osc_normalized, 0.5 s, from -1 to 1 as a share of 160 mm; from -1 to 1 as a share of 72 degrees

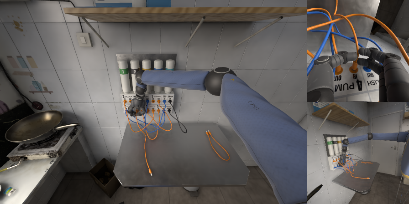R 869 251 199, 10 25 -96, -25 94 22, 0, tips 0 -13 158, 15 10 160, -15 9 159. Base. Head 7 31. Camera 143 9 773, 85 11 -51, 13 -99 0

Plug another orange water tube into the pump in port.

[0.028, -0.004, -0.001, 0.000, 0.000, 0.000, 0.99, 0.000, 0.000, 0.000, 0.000, 0.000, 0.000, 0.000, 0.000, 0.000, 0.000, 0.000, 0.000, 0.000, 0.000]
